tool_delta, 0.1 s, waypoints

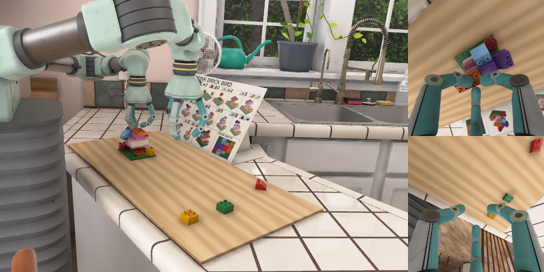R -44 249 871, -1 100 0, 64 0 -77, 47, tips 0 -31 146, 28 16 146, -27 16 147. L -218 331 1187, 0 100 0, -57 0 82, 14, tips 0 16 132, 13 -7 131, -13 -7 131. Base. Camera 442, 1 28 96, 100 -5 0

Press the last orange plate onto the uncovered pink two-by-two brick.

R500501500500500500499i501501500m500500500 L500500510500500500494t500498498i497502498m503502498 B500500500
